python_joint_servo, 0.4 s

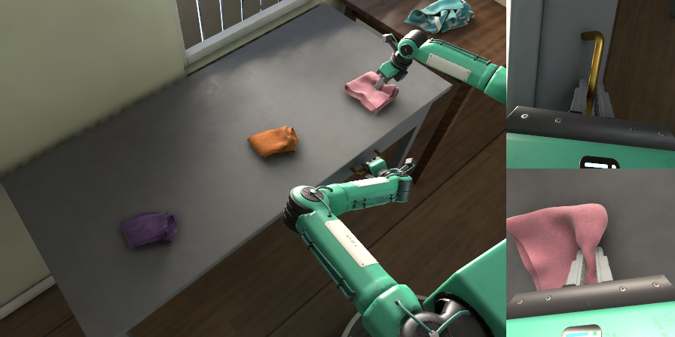R joints 82 35 -83 54 87 -73 11, 814 -342 783, 23 14 -96, 13 -99 -11, 15. L joints 77 1 -114 90 18 -69 29, 607 -145 667, 77 -20 -61, -64 -10 -77, 12. Torso joints 486. Base. Camera 97 578 1842, 50 -27 -83, -50 -87 -2
right.servo_j([1.435, 0.618, -1.455, 0.939, 1.517, -1.266, 0.193])
right.gripper.move(0.015)
left.servo_j([1.342, 0.012, -1.990, 1.577, 0.318, -1.201, 0.511])
left.gripper.move(0.012)
torso.move(0.486)
base.move(0.000, 0.000, 0.000)

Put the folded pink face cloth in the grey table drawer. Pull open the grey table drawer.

right.servo_j([1.492, 0.611, -1.457, 0.959, 1.492, -1.348, 0.233])
right.gripper.move(0.008)
left.servo_j([1.335, 0.020, -1.971, 1.647, 0.352, -1.239, 0.510])
left.gripper.move(0.007)
